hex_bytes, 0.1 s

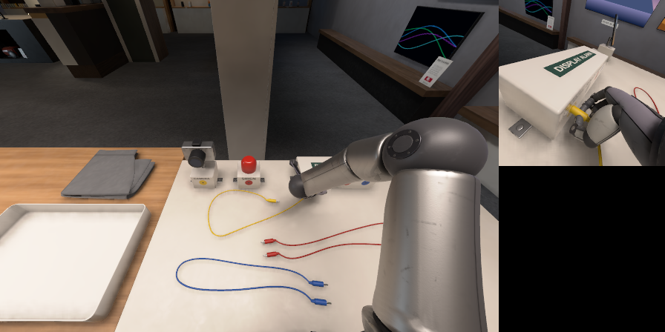R 238 539 407, -3 86 51, 100 0 6, 1, tips 15 30 89, 15 49 91, 5 38 52, -9 36 47. Base. Head 0 46. Camera 570, 0 72 70, 100 0 0

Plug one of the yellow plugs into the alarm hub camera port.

7E080A7EF800800800FFF800800800800800800800800800800800800800800800800800
